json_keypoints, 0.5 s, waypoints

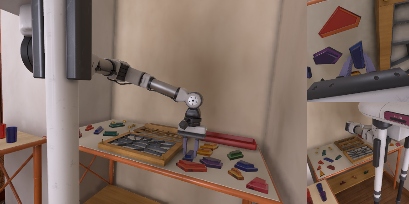R 603 -339 24, 0 0 -100, 12 99 0, 33. Base. Camera -113 -375 297, 96 28 -10, 29 -96 6
{"arm": {"points": [602.6, -339.5, 144.0, 599.6, -365.6, 24.0, 606.1, -313.4, 24.0]}, "base": [0.0, 0.0, 0.000]}

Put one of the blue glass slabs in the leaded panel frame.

{"arm": {"points": [602.6, -339.5, 141.0, 601.6, -349.4, 21.0, 604.2, -329.6, 21.0]}, "base": [-0.2, 0.0, 0.000]}
